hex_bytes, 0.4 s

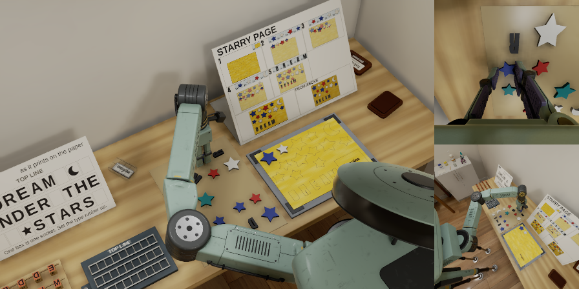R -108 1274 912, 0 100 0, 47 0 -88, 31. Base. Camera 2147, -4 80 60, 100 5 0

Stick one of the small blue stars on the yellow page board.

8008017BB800800800CB2800800800
